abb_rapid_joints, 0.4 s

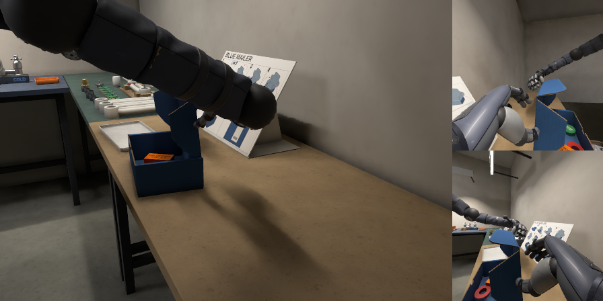R joints 64 39 -93 53 -6 68 103, 563 -143 982, -33 71 -62, 52 68 51, 51, tips 15 14 124, 21 80 125, 4 80 125, -13 80 122, -27 82 110. L joints 48 22 -40 45 124 -81 -60, 574 91 983, -38 -69 -62, -47 72 -52, 51, tips 15 -14 124, 24 -80 126, 7 -79 125, -10 -40 66, -21 -39 60. Torso joints 801. Base. Camera 343 -860 1170, 33 88 -34, 94 -35 1
T_ROB_R: MoveAbsJ [64.4,38.6,-92.8,53.3,-6.4,67.6,102.5], vmax, fine, tool0;
T_ROB_R: g_MoveTo 50.8;
T_ROB_R: Set_thumb [15.2,14.0,124.4];
T_ROB_R: Set_index [20.9,79.7,125.4];
T_ROB_R: Set_middle [4.1,80.0,125.4];
T_ROB_R: Set_ring [-12.7,79.8,121.7];
T_ROB_R: Set_little [-27.4,81.7,109.5];
T_ROB_L: MoveAbsJ [47.5,22.3,-40.4,45.4,123.8,-80.6,-60.3], vmax, fine, tool0;
T_ROB_L: g_MoveTo 50.5;
T_ROB_L: Set_thumb [15.3,-14.1,124.4];
T_ROB_L: Set_index [23.8,-79.8,125.5];
T_ROB_L: Set_middle [6.5,-79.4,125.3];
T_ROB_L: Set_ring [-9.6,-40.5,66.3];
T_ROB_L: Set_little [-21.3,-39.1,59.8];
Set_torso [800.7];
Set_base [0.0,0.0,0.0];

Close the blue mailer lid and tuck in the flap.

T_ROB_R: MoveAbsJ [70.5,39.8,-93.7,59.1,-11.9,70.5,101.6], vmax, fine, tool0;
T_ROB_R: g_MoveTo 50.5;
T_ROB_R: Set_thumb [15.2,14.5,124.4];
T_ROB_R: Set_index [20.9,80.1,125.5];
T_ROB_R: Set_middle [4.2,80.3,125.3];
T_ROB_R: Set_ring [-12.6,80.0,121.7];
T_ROB_R: Set_little [-27.4,81.9,109.5];
T_ROB_L: MoveAbsJ [50.8,23.1,-41.2,51.9,121.4,-85.6,-60.6], vmax, fine, tool0;
T_ROB_L: g_MoveTo 50.3;
T_ROB_L: Set_thumb [15.5,-14.2,124.0];
T_ROB_L: Set_index [23.7,-80.0,125.5];
T_ROB_L: Set_middle [6.5,-79.4,125.2];
T_ROB_L: Set_ring [-10.1,-40.5,66.1];
T_ROB_L: Set_little [-21.0,-39.4,60.1];
